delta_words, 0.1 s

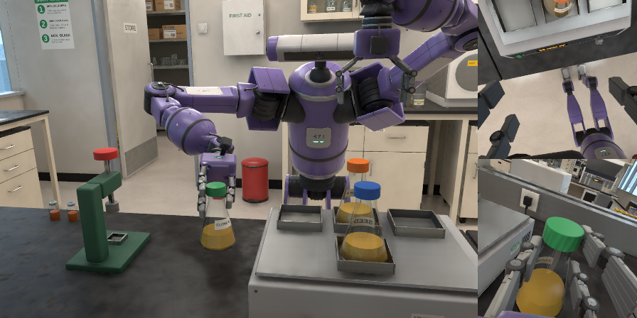R -61 331 841, 1 18 -98, -100 -8 -2, 44. L 304 140 935, 0 100 0, -98 0 18, 128. Camera 1390, -1 27 96, 100 3 0

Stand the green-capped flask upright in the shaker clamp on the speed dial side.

R right 22 up 43 near 1 ccw 3 close 9 L right 0
